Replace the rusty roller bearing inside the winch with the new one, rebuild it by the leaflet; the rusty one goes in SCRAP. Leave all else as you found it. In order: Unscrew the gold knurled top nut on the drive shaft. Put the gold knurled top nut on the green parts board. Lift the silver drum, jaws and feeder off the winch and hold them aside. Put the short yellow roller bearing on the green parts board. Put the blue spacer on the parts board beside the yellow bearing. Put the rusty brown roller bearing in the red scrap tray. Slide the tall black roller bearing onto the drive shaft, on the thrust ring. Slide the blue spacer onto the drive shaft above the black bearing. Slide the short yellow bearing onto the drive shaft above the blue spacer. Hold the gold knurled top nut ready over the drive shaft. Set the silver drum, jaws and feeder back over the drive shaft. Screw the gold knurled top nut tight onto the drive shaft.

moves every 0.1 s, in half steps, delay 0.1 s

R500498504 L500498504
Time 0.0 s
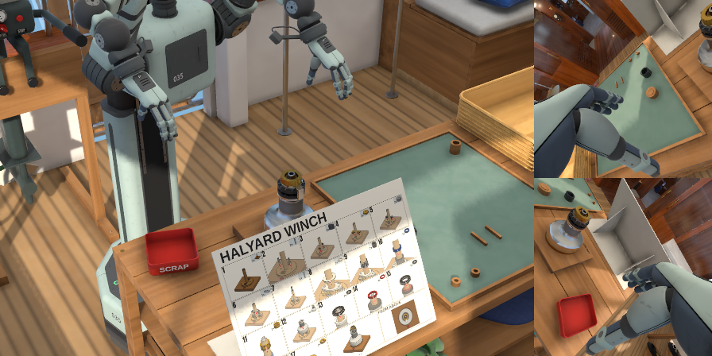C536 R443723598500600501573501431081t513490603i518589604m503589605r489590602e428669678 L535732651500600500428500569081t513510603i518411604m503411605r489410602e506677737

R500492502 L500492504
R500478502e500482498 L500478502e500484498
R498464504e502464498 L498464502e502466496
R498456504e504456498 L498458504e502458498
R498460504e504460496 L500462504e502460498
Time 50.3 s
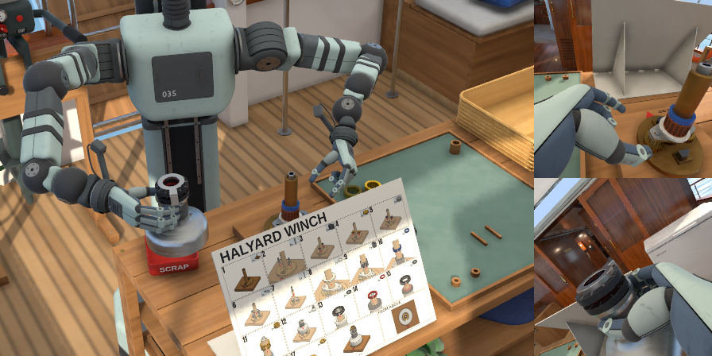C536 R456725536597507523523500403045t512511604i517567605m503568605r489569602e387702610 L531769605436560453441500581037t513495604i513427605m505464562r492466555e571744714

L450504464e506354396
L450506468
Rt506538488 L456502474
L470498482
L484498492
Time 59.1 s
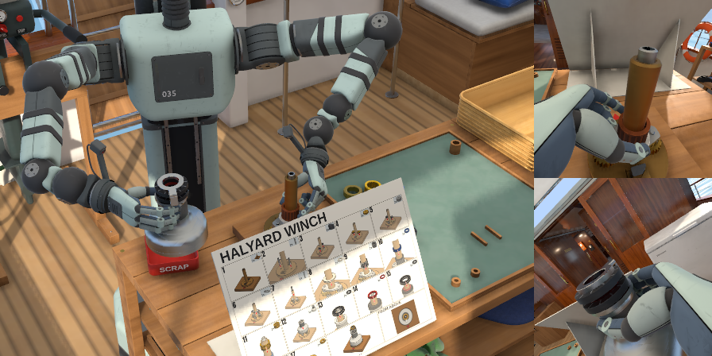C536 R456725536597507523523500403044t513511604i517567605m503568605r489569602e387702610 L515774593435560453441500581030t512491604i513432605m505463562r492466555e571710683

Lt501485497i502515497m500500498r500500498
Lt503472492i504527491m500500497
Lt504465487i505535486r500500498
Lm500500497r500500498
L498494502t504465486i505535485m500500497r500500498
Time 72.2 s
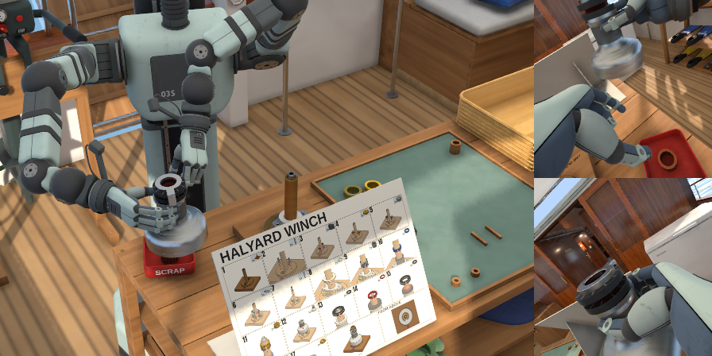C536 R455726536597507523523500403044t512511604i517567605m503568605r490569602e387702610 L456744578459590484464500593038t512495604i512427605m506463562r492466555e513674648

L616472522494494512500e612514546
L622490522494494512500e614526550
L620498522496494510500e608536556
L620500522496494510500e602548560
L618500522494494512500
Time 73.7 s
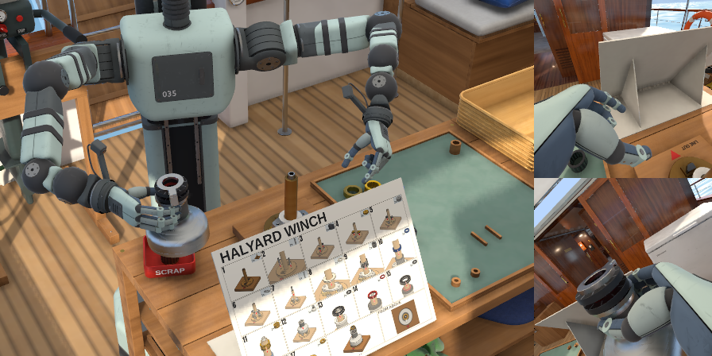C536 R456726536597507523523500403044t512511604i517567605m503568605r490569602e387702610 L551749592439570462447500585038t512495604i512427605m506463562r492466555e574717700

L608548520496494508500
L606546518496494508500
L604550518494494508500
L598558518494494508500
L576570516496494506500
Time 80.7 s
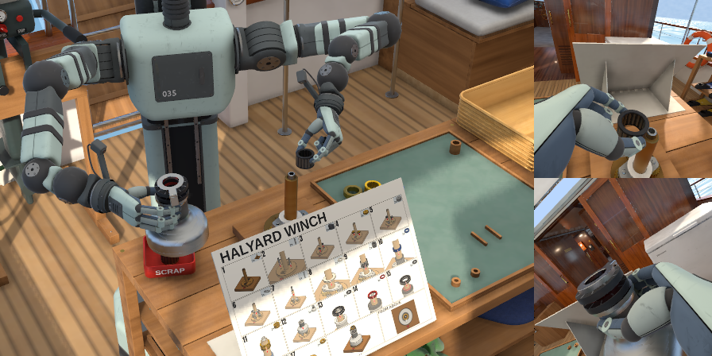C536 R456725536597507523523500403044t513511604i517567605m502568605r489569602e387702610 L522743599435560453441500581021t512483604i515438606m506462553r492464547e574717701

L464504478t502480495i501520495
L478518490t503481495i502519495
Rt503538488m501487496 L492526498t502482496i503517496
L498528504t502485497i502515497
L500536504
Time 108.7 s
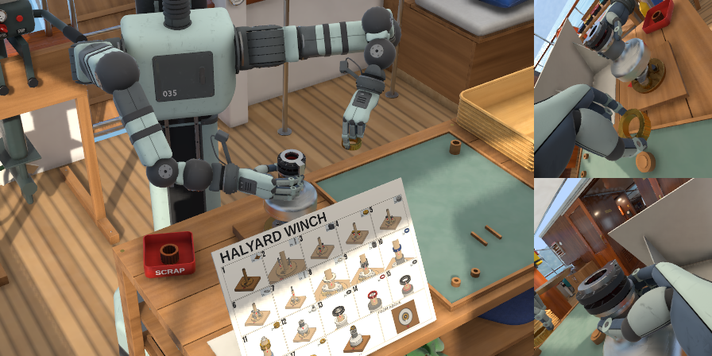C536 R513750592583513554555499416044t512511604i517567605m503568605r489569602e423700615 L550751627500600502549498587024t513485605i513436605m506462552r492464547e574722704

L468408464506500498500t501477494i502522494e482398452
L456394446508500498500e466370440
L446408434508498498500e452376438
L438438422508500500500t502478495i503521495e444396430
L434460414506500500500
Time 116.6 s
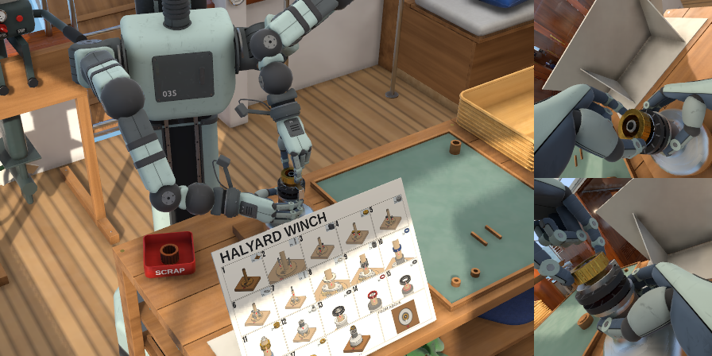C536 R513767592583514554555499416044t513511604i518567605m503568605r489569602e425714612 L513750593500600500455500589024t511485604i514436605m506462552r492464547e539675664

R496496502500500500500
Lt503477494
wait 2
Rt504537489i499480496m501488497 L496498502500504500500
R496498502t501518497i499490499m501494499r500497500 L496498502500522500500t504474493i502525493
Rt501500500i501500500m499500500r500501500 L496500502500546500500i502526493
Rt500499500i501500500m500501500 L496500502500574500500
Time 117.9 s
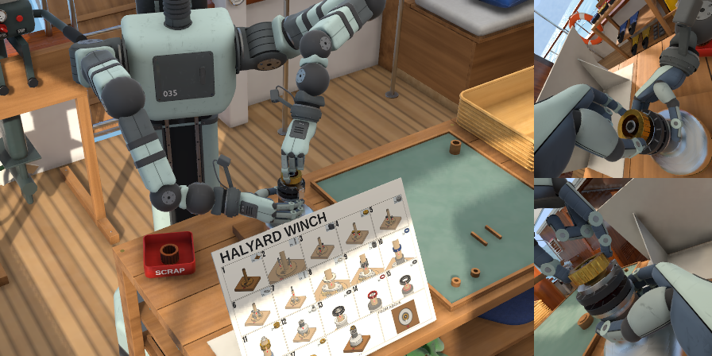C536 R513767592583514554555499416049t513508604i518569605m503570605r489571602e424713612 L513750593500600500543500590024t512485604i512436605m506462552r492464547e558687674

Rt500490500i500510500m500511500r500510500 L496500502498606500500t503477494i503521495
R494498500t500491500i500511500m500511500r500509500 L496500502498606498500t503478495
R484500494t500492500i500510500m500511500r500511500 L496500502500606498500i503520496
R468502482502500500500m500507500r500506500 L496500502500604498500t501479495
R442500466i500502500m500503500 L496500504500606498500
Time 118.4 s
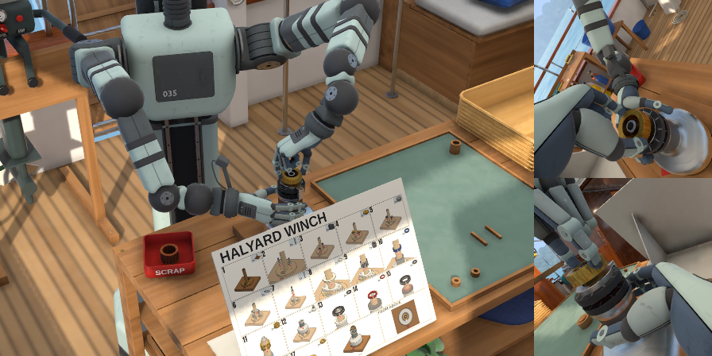C536 R512767592583514554555499416075t513496604i518584606m503584605r489584602e424714611 L513750593500600500599500512024t514485604i511436605m506462552r492464547e551687662

R420496450i500499500m500499500 L496500504500606498500
R406486442i500499500r501499500 L496500504502606498500t500479495
R404474440 L496498502500604498500t499480495
R408462444 L498498504500606498500i503519496e418514452
R420456452r500499500 L498498504500606498500
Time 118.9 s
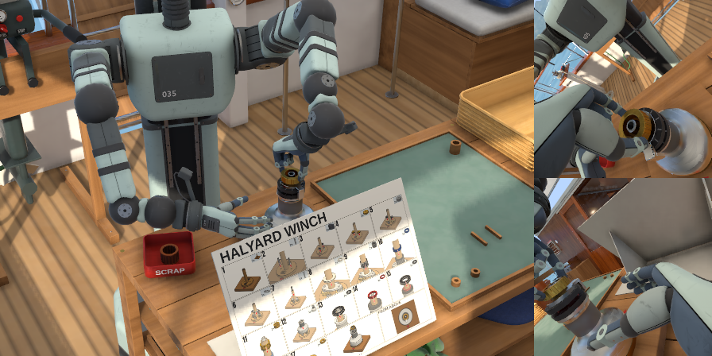C536 R491764578583514554555501416080t513493604i518585605m503586605r490586602e410714607 L513750593499600500564500423024t515485604i511436605m506462552r492464547e524683644

R442464466e448500494 L500500504500604498500e432514472
R464476480e456504496 L498498504498604498500
R482488492 L500498502498604498500
L500498502500598498500
L500498504500562500500
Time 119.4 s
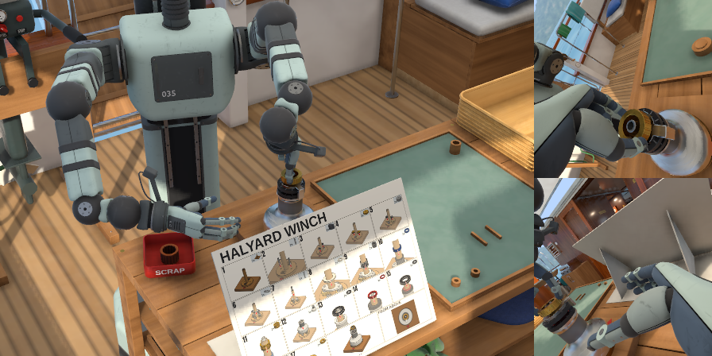C536 R477757569583514554555500416080t513493604i518585605m503586605r490586602e398712606 L513750593500600500470500405024t513485604i511436605m506462552r492464547e503683639

hold
hold
Lt498481496i503519496
hold
hold
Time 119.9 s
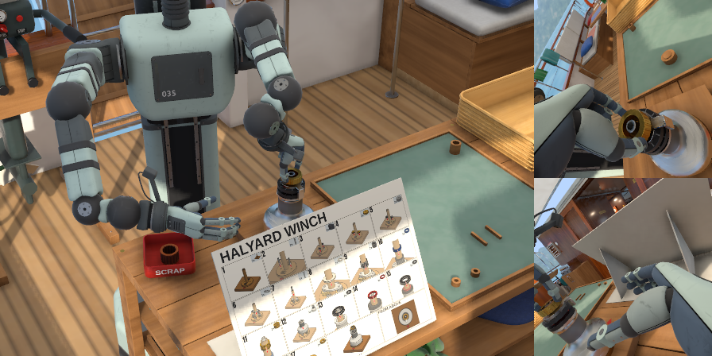C536 R477757569583514554555500416080t513493604i518585605m503586605r490586602e398712606 L513750593500600500446500416024t513485604i512436605m506462552r492464547e495683639

R502498504
R504498504 L502498504
Lt500479495i503520495
hold
hold
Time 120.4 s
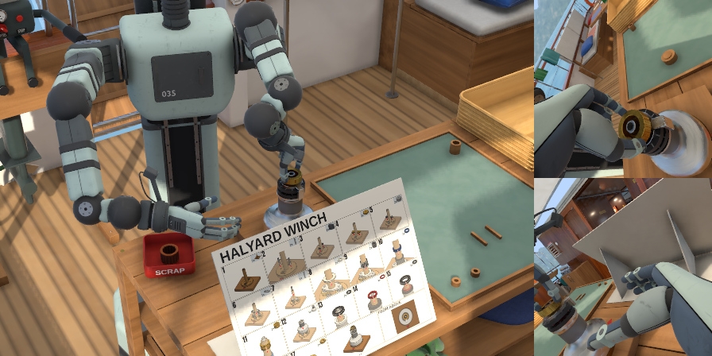C536 R478757569583514554555500416080t513493604i518585605m503586605r490586602e398712606 L513750593500600500446500416024t511485604i512436605m506462552r492464547e495683639

L502500502500496500500t501489498i501510498e518510494
L502500502500490500500t501500500i499500500e528510492
L502500504500482500500t500501500i499500500e536508494
L502500504500468500500t501501500i499500500
L500500502498438500500t501500500i500499500
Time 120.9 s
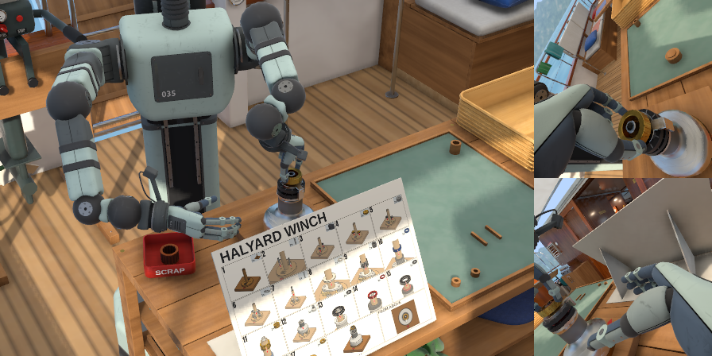C536 R478757569583514554555500416080t513493604i518585605m503586605r490586602e398712606 L513750593500600500452500412027t511487604i512434605m506462552r492464547e499684639

L500500502498408500500t501501500
L500500504500396502500t501505500i500496500
L500500504500394502500t501508500i500492500m500501504r500501504
L500500504500394500500i500493500m500501505r500502505
L500498504500394500500t501504500i500497500r500502506
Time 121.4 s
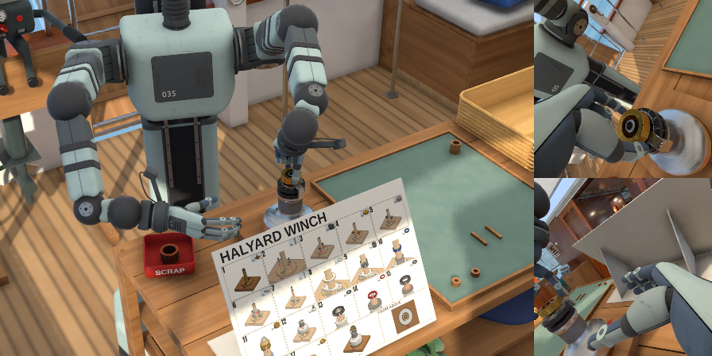C536 R478757569583514554555500416080t513493604i518585605m503586605r490586602e398712606 L513750593500600500531500405033t512491604i512430606m506462553r492464548e519685641

L500498504500394502500m500500505r500501505
L498498504498394502500m500500505
L498498504500394500500r500500502
L498498504500394500500t500499500
L498498502500394500500m500500501e566502572
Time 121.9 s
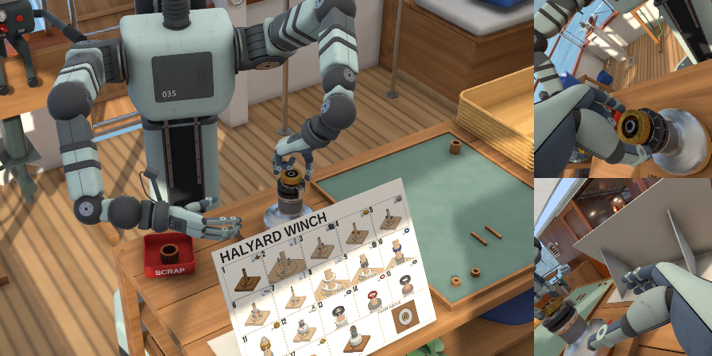C536 R478757569583514554555500416080t513493604i518585605m503586605r490586602e398712606 L513750593500600500597500476038t512495604i512427606m506463561r492466555e540682656

L498498502500396500500
L498498500500394500500e544508562
L496498500498394500500
L498498500498394500500
L498496500500394500500
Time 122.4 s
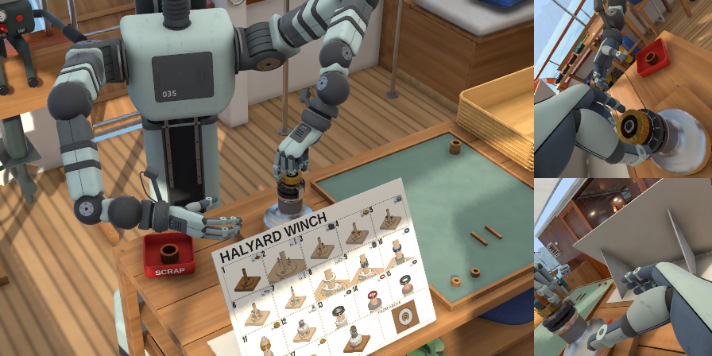C536 R478757569583514554555500416080t513493604i518585605m503586605r490586602e398713606 L514750593500600500572500569037t512495604i512427606m506463562r492466555e554683674

L498496500500392500500
L498498500500392500500e434452470
L498498500500394500500
L498498500500394500500
L498498502500392500500
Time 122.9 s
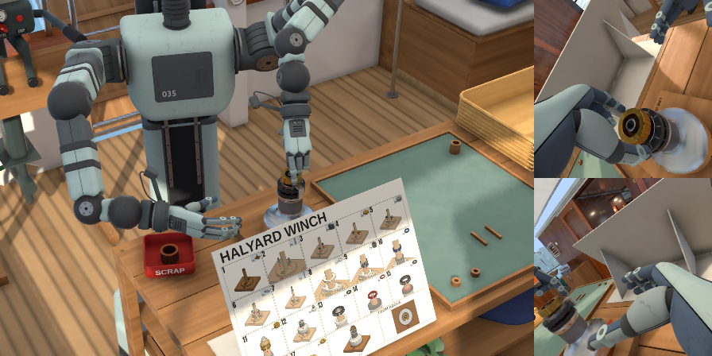C536 R478757569583514554555500416080t513493604i518585605m503586605r490586602e398713606 L514750593499600500480500598037t512495604i512427606m506463562r492466555e541671672

L498498502500392500500
L498498500500392500500
L498500502500392500500e376512438
L500500502500392500500e364520450
L500496502500400500500e384536452
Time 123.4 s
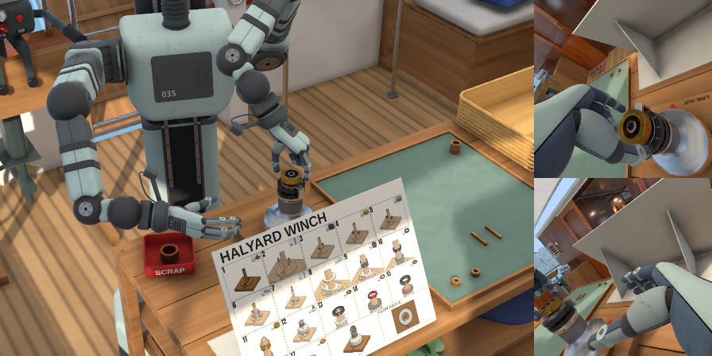C536 R478757569583514554555500416080t513493604i518585605m503586605r490586602e398713606 L513750593499600500406499535037t512495604i512427606m506463562r492466555e509668656

L498494502500440500500
L500498502500480500500
hold
L504500506
Lt500499500
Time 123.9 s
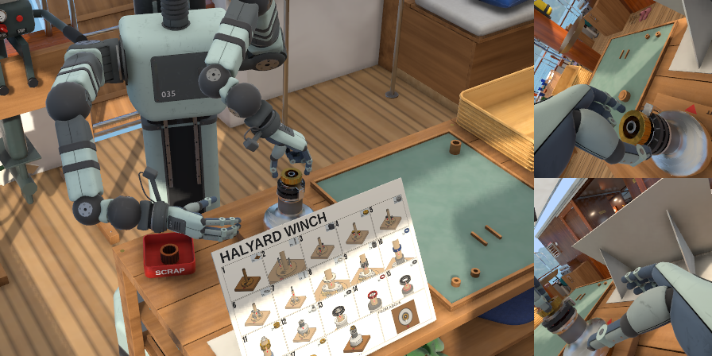C536 R478757569583514554555500416080t513493604i518585605m503586605r490586602e398712606 L513750593500600500401500488037t512495604i512427606m506463562r492466555e493673649

L500500502500504500500t500495500i500504500
L500500502500508500500t500492500i500508500
L500500502500512500500t500489500i500510500
L500498504500516500500t500499500i500502500
L502498504500530500500t501490499i501509499m500500499r500500499
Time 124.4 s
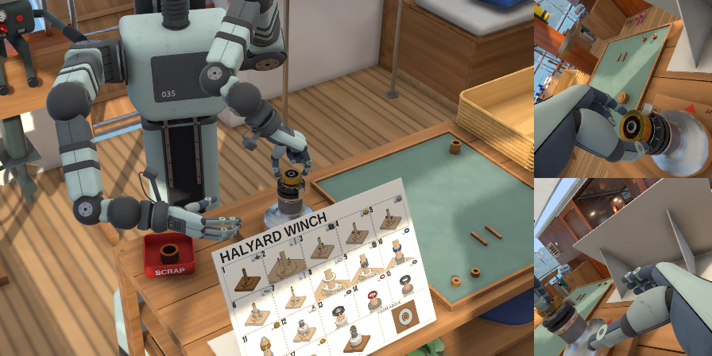C536 R478757569583514554555500416080t513493604i518585605m503586605r490586602e398712606 L513750593500600500400500493027t512488605i512433606m506463562r492466555e494672650

L502500504500548500500t502477494i503523494m500500497r500500498
L502500504500574500500t503464487i505535487
L502500504498594500500t503464487i505534487m500500497r500500498
L502500504498602500500t503462485i506536485m500500497r500500498
L502500502500604500500t502463486r500500498
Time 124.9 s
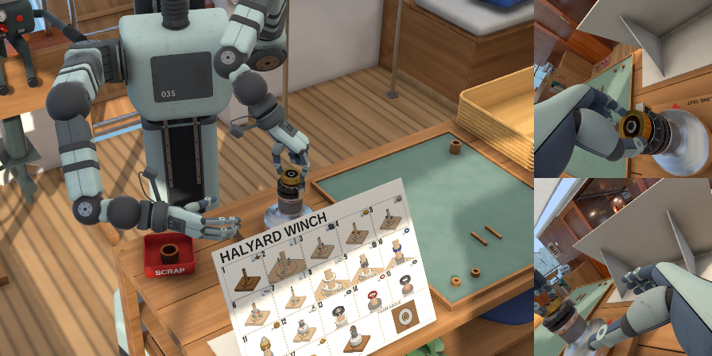C536 R477757569583513554555500416080t513493604i518585605m503586605r490586602e398712606 L513750593500600500412500547022t514485604i512436605m506463559r492466553e505664661

L500500502500606500500t501465487i505534487m500500497r500500498
L500500504500606502500t500469490i505531490r500500498
L500500504500604502500t500473492i504527492m500500498r500500498
L498500502500604500500t502475493i501526493m500500498r500500498
L498500502498604500500t505476493m500500498r500499498e586550512
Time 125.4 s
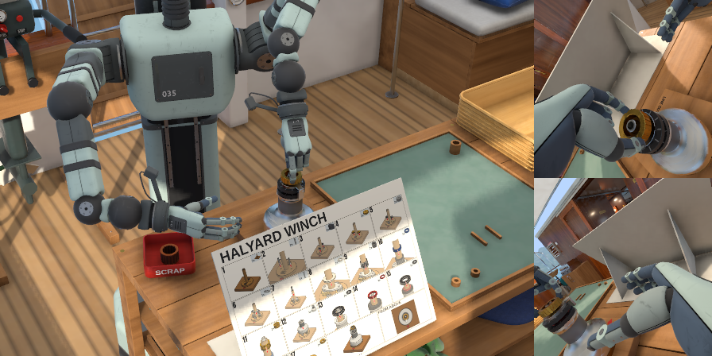C536 R478757569583514554555500416080t513493604i518585605m503586605r490586602e399713606 L513750593499600500490500599022t511484604i516436606m506463555r492466550e533665676

L500500502498604500500i502525493
L500500502500606500500t504477494i502524494m500499499
L498500502500606498500r500499499
L498500502498604498500
L498500502498604500500i503524493
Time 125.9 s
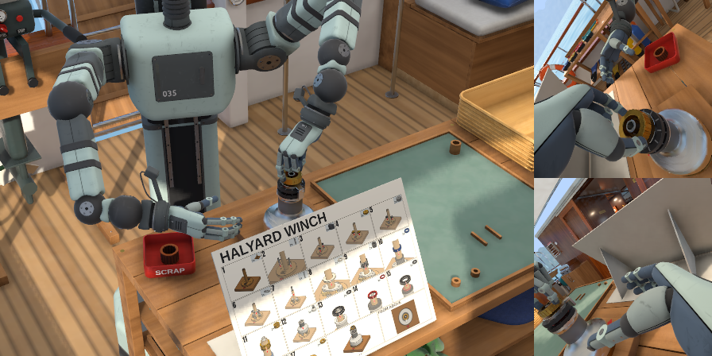C536 R478757569583514554555500416080t513493604i518585605m503586605r490586602e398713606 L514750593500600500577500564023t514484604i513435605m506462553r492465548e547675673

L498500502500606500500
L498500504500606498500t502475493i503526492r500499499
L498500504500604498500t502473492i503527491
L500500504500604498500t502472492i503529491
L500498504500604498500
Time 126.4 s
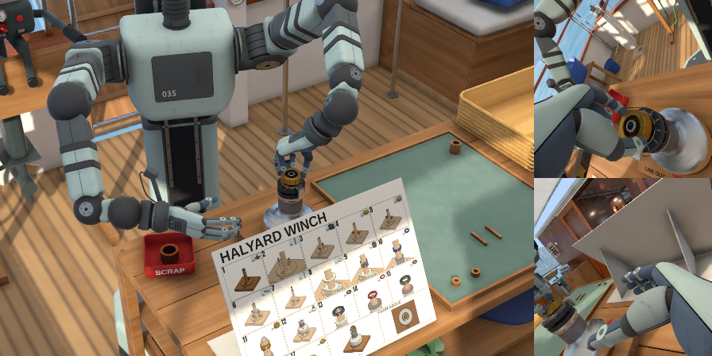C536 R478757569583514554555500416080t513493604i518585605m503586605r490586602e398712606 L513750593500600499595500470023t514485604i513436605m506462553r492464547e538682654

L500498504500602498500i503528491
L500498504502602498500
L500498504502602498500t501473492i504527492e434520458
L500498502500602500500t501474493i504526493
L500498504500604500500t501475493i504525493
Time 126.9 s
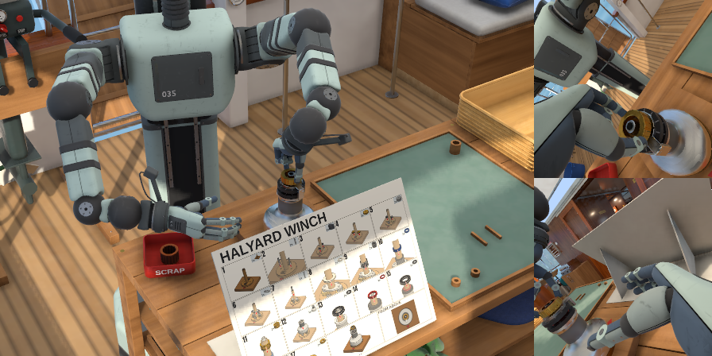C536 R478757569583514554555500416080t513493604i518585605m503586605r490586602e398712606 L513750593500600500528500404023t514485604i511436605m506462553r492464546e522688640

L502498504500604498500e426496486
L502498504500596498500t501476494i504524494
L500496504500558500500e452500496
L502498504500520500500
L502498504
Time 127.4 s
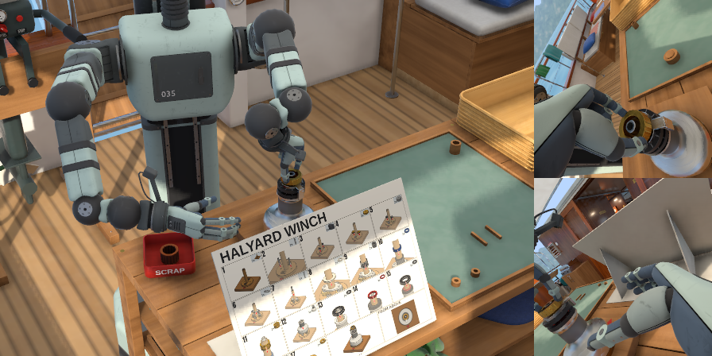C536 R477757569583513554555500416080t513493604i518585605m503586605r490586602e398712606 L513750593500600500447500415023t514485604i512436605m506462553r492464546e504687637

hold
Lt500482496i502517496
L502498504500496500500t500494499i501506499
L502498504500490500500t500501500i500499500
L500498504500480500500
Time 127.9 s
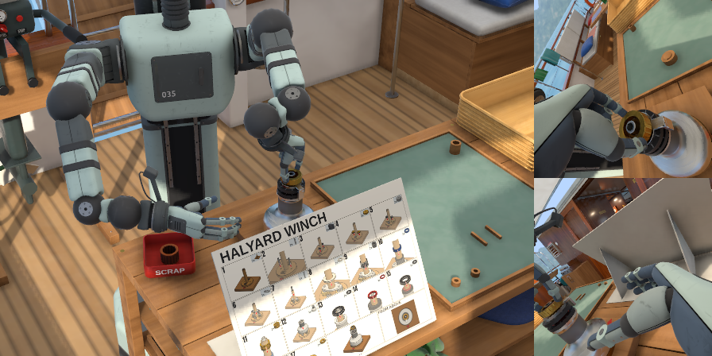C536 R478757569583514554555500416080t513493604i518585605m503586605r490586602e398712606 L513750593500600500446500416024t513486605i512436605m506462553r492464546e504687637

L500498504498466500500t501500500i500499500
L500500504498438502500t501500500
L500500504500410502500t501503500i500497500
L502500504500396502500t501507500i500494500m500501503r500501502
L502500504500392500500t500509500i500491500m500500505r500502505
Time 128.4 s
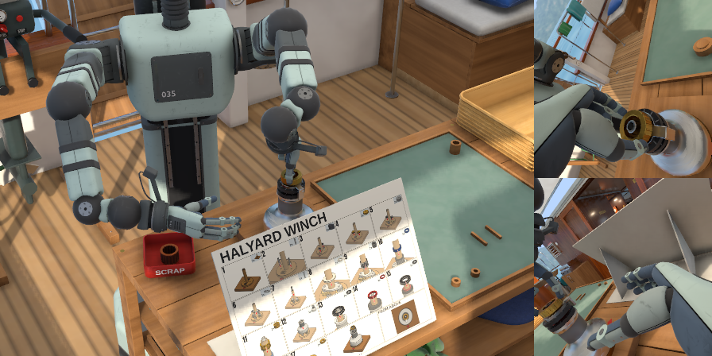C536 R478757569583514554555500416080t513493604i518585605m503586605r490586602e398712606 L513750593500600500491500400028t513488605i512433605m506462553r492464546e514687638

L500500504500394500500t500506500i501495500m500500505r500502506
L498498504500394500500m500500505r500502505
L498498504500394502500t499500500m500501504r500501504
L498500502498394502500m500501504r500500503
L498500502498394500500t500499500
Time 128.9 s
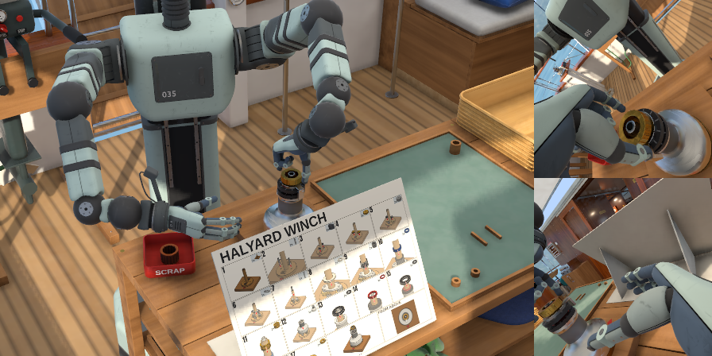C536 R478757569583514554555500416080t513493604i518585605m503586605r490586602e398712606 L513750593500600500580500440039t513496605i513426605m506463560r492466553e533684648

L498498504500396500500
L498498502500394502500
L498498502500394500500e544490570
L498498502500394500500
L498498500500396500500
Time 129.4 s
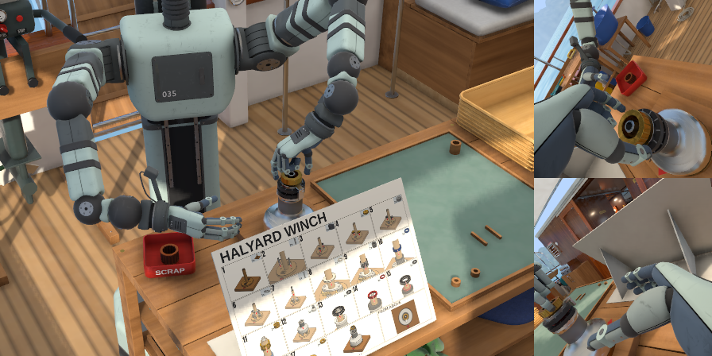C536 R478757569583514554555500416080t513493604i518585605m503586605r490586602e398713606 L513750593500600501593500536038t513495605i513426605m506463562r492466555e547679668

L498498500500394500500
L496498500500392500500
L496498500498394498500
L498498500500394498500
L498498500500394500500
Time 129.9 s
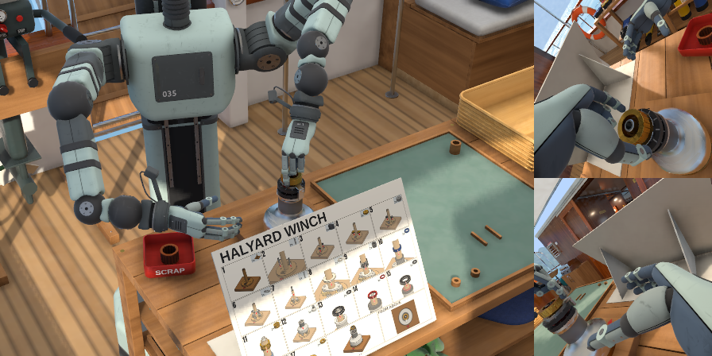C536 R478757569583514554555500416080t513493604i518585605m503586605r490586602e398713606 L514750593500600501520500598038t513495605i513426605m506463562r492466555e544671677

L500498500498392500500
L500498502500392500500e388482438
L498498500500392500500
L500498500500392500500
L500498502500392500500
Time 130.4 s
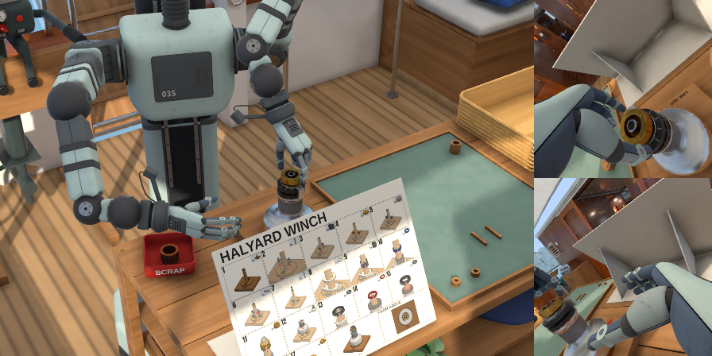C536 R478757569583514554555500416080t513493604i518585605m503586605r490586602e398713606 L513750593500600500428500569038t513495605i513426605m506463562r492466555e515664664

L500500504500392500500
L500500502500400500500e410548440
L498498502500438500500
hold
L502500506500498500500
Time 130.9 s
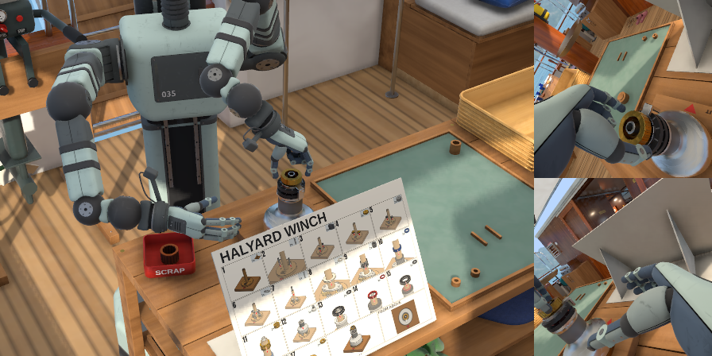C536 R478757569583513554555500416080t513493604i518585605m503586605r490586602e399712606 L513750592500600500401500489038t513495605i513426605m506463562r492466555e493672650

hold
Li500501500
L500500500500504500500t500496500i500505500
L500498502500508500500t500492500i500508500
L500498504500512500500t500490500i500511500
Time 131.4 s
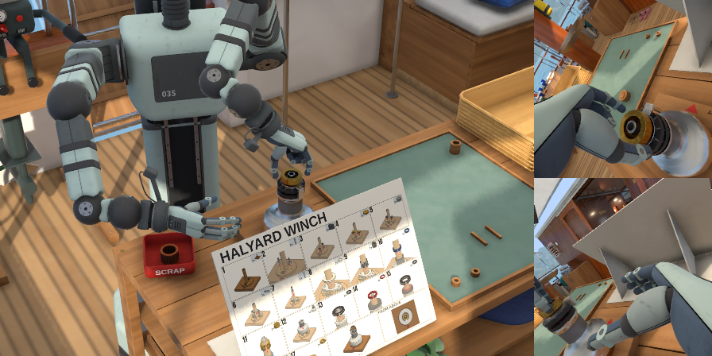C536 R478757569583514554555500416080t513493604i518585605m503586605r490586602e398712606 L513750593500600500401500488036t513494605i513428605m506463562r492466555e493673649

L502500504500518500500t500490500i500505500
L502500504498532500500t500497500i500501500
L502498502498548500500t500496499i501507499
L502500504500572500500t500482496i502522495m500500498r500500498
L502500504500594500500t502468490i505534488m500500497
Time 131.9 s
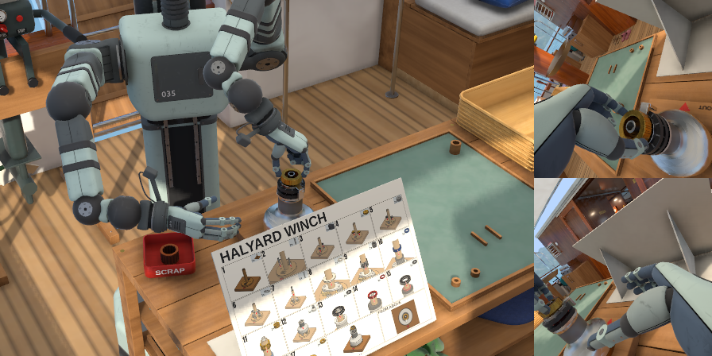C536 R478757569583514554555500416080t513493604i518585605m503586605r490586602e398712606 L513750593500600500401500514026t514487605i513434605m506463562r492466555e498668654

L500500504500602500500t502464487i505535486r500500497
L500500504500604500500t502462486i507537485m500500497
L500500504500604502500i507537484m500500497r500500498
L500500504500606502500t501465487i506536485r500500498
L500500504500606500500t500468489i506534487m500500497r500500498
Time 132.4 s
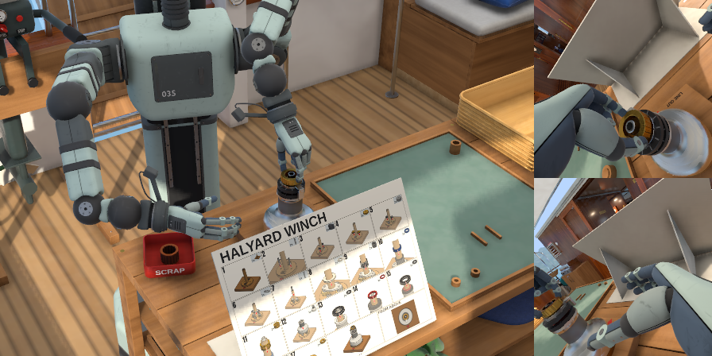C536 R478757569583514554555500416080t513493604i518585605m503586605r490586602e398713606 L513750593500600500452500588022t514485604i512437605m506463558r492466552e520662670

L500500504500606500500t500472491i505530490r500500498
L498500504500604500500t499476493i504527492m500500497r500500498
L498500504500606500500t500478494i503525493r500500498
L498500502500606500500t504477494i498526492r500499498
L500500502500604500500t506476494i501527492m500499499
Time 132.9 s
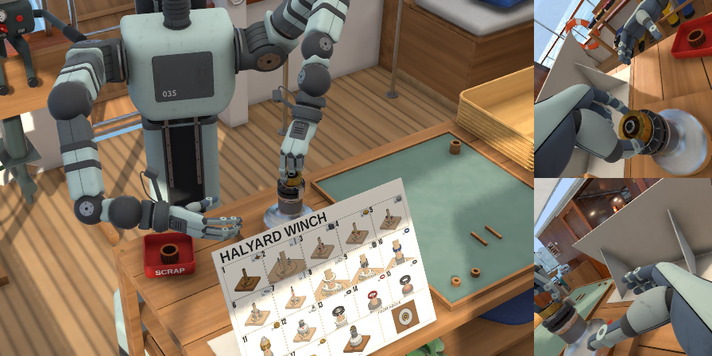C536 R478757569583514554555500416080t513493604i518585605m503586605r490586602e398713606 L513750593500600500547500588023t509485604i515436605m506463554r492466549e544671677

L500500502498604500500i502526492m500499499
L502500502498604500500t503477494i504525493r500499499
L500500502500604498500
L500500502500604498500
L500498502500604498500t501474493i503528492
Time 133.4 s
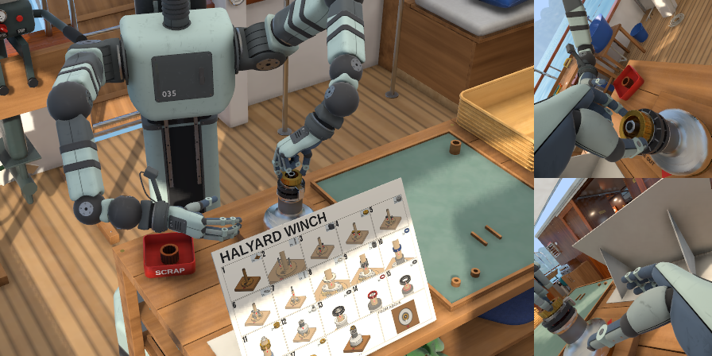C536 R478757569583514554555500416080t513493604i518585605m503586605r490586602e398712606 L513750593500600500600500509024t514486604i513437605m506462553r492464547e543679662

L502498502500604498500t501473492i503528491
L500498502500604498500
L500498502500602498500t501474493
L500498502500604498500t500476494i504527492
L500498502500604498500t500477494i504526492e434520458
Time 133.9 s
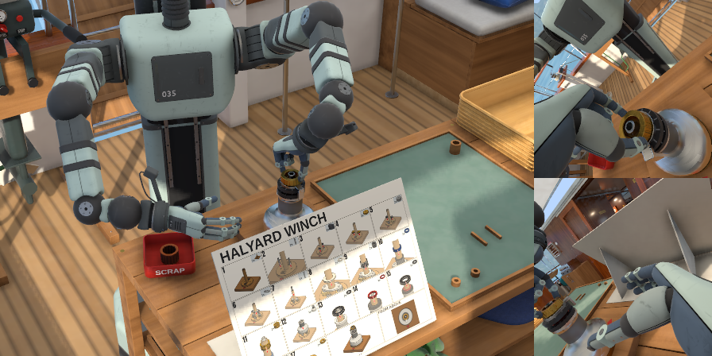C536 R478757569583514554555500416080t513493604i518585605m503586605r490586602e398712606 L513750593500600500563500422023t514485604i511436605m506462553r492464547e529687644

L500498502500604498500t500478495i504525493
L500498502500602498500e428500478
L500498502500602498500t500479495i504524494
L498498502500596500500t501479495e422494492
L498498502500560500500i504523494
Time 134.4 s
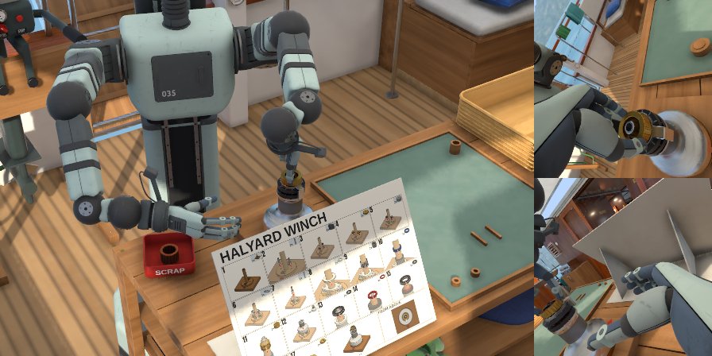C536 R478757569583514554555500416080t513493604i518585605m503586605r490586602e399712606 L513750593500600500470500405024t512486604i511437605m506462553r492464547e511688637

Lt501478495
Lt501476494i504525493
L500498504t501475494i503527492
Lt501481496i502521495
L500498504500496500500t500493499i500507499
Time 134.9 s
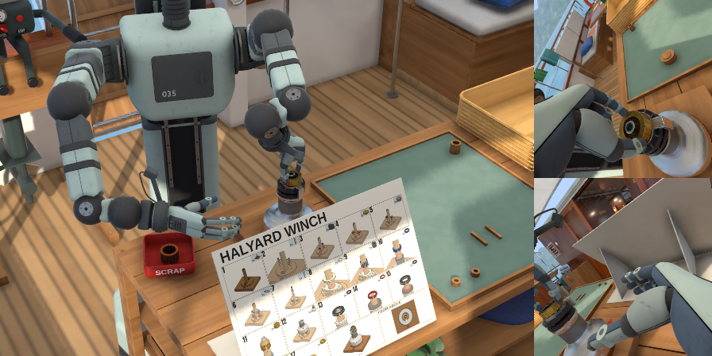C536 R478757569583514554555500416080t513493604i518585605m503586605r490586602e398712606 L513750593500600500446500416024t512486604i513437606m506462553r492464547e504687637

L500498504500490500500t501500500i501499500
L500498504500480500500t501500500
L500498504500468500500t501501500i500499500
L500500504498438500500i500499500
L500500504498408500500t500503500i500497500
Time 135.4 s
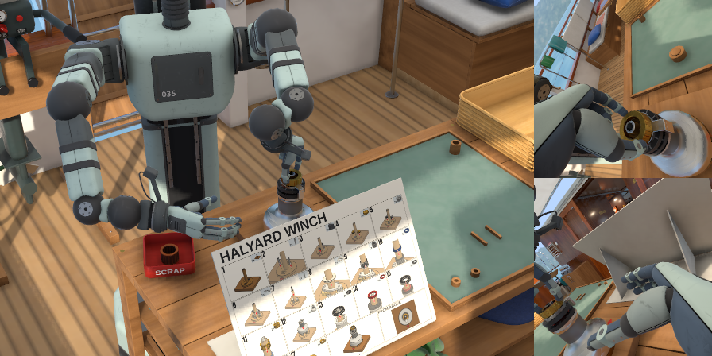C536 R478757569583514554555500416080t513493604i518585605m503586605r490586602e398712606 L513750593500600500459500409027t512487604i512434605m506462553r492464547e507687637

L500500504500396502500t500507500i500494500m500501503r500501502
L500500504500394502500t500508500i500492500m500501506r500501504
L500500504500394500500t500505500i500495500m500501506r500500505
L500498504500394500500m500500505r500501505
L498498504500394502500m500500504r500501504
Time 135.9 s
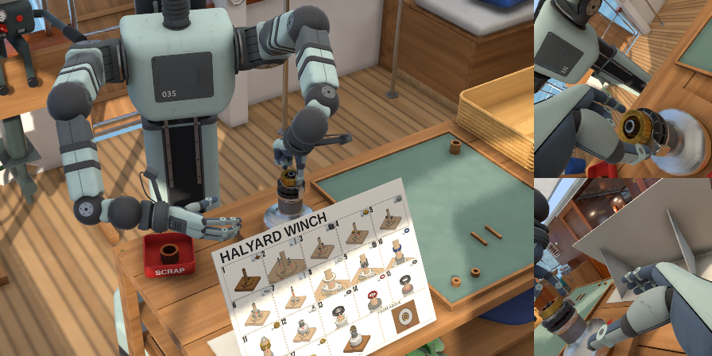C536 R478757569583514554555500416080t513493604i518585605m503586605r490586602e398712606 L513750593500600500550500413037t512495605i512426606m506464558r492465550e525686642

L498500502500394502500r500501504
L500500502500394500500
L498498502500394500500
L496498502498394500500e554488574
L498498502498396500500
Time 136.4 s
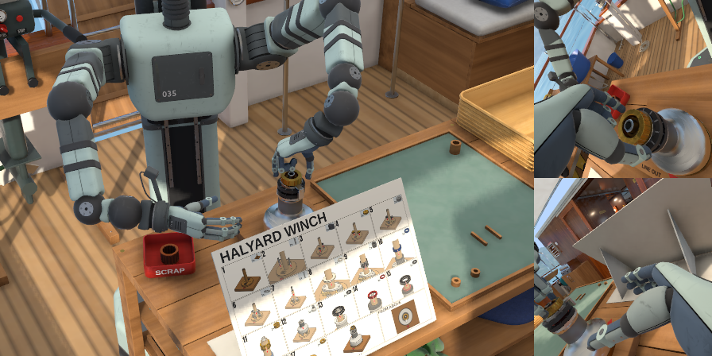C536 R478757569583514554555500416080t513493604i518585605m503586605r490586602e398712606 L513751593500600501600500496038t512495605i512427606m506464562r492466555e542681659

L498498502500394500500
L498498502500394500500
L498498500500392500500
L498498500500394500500
L498498500500394500500
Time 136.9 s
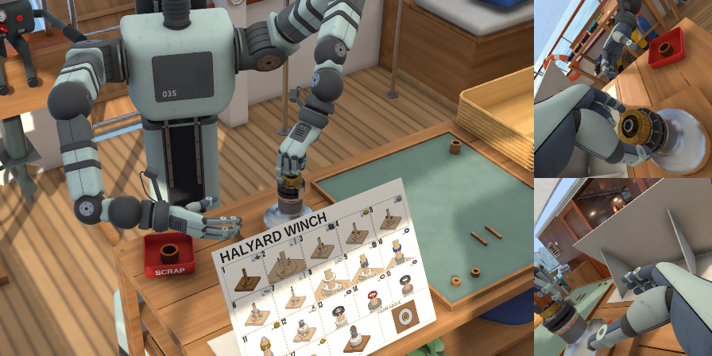C536 R478757569583514554555500416080t513493604i518585605m503586605r490586602e398713606 L514750593500600501556500583038t512495605i512427606m506464562r492466556e549676676

L498498500500394498500
L498498500500392498500
L498498500498392500500e392466446
L498498502498392500500
L500498502500394500500
